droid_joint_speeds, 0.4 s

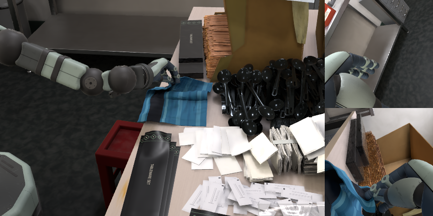R joints 113 95 31 39 -27 -50 -99, 381 -763 58, 57 -28 -77, 81 34 48, 0, tips 11 44 103, 18 39 104, 4 43 106, -10 38 102. L joints 142 -5 47 89 46 -15 5, 552 -14 172, 0 0 -100, -100 0 0, 81, tips 13 10 103, 18 -89 104, 3 -89 105, -11 -90 102. Torso joints 575. Camera -458 -1480 725, 61 55 -56, 63 -77 -7

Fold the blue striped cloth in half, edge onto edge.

[-0.02, 0.27, 0.00, -0.05, -0.25, -0.02, -0.11, 1.00, 0.000, 0.000, 0.000, 0.000, 0.000, 0.000, 0.000, 0.000, 0.000, 0.000, 0.000, 0.000, 0.00, 0.00, 0.00, 0.00, 0.00, 0.00, 0.00, 0.00, 0.000, 0.000, 0.000, 0.000, 0.000, 0.000, 0.000, 0.000, 0.000, 0.000, 0.000, 0.000, 0.000]
